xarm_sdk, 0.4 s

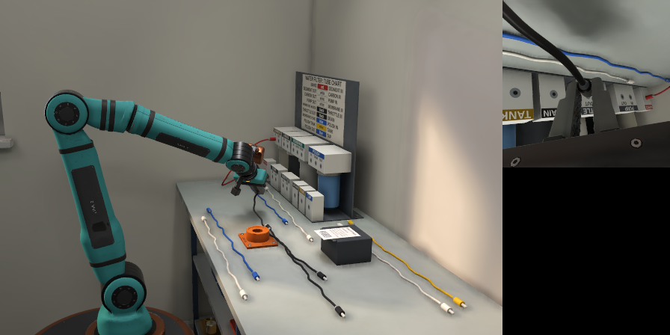R 566 106 95, 49 52 -70, -73 69 0, 13. Camera -33 -1621 623, 30 92 -24, 95 -31 0
arm.set_servo_cartesian([566.1, 106.5, 94.9, -179.8, 45.8, -133.1])
arm.set_gripper_position(101)

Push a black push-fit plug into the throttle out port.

arm.set_servo_cartesian([562.3, 164.1, 99.1, -179.8, 46.3, -151.8])
arm.set_gripper_position(3)
